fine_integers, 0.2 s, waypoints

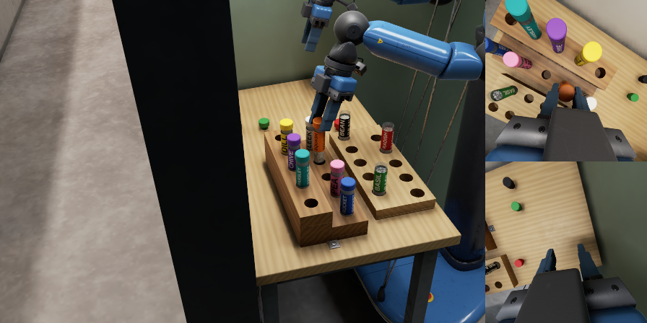R 342 -256 174, 29 -4 -96, -15 -99 0, 44. L 445 130 156, 35 11 -93, 31 -95 0, 29. Base. Camera 808 1117 832, -14 -79 -60, -97 23 -8
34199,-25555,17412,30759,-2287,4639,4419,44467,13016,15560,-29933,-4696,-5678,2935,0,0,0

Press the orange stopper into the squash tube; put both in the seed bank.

34172,-25571,17405,30758,-2286,4645,4419,44389,12999,15538,-29959,-4696,-5549,2038,-10,-1,0
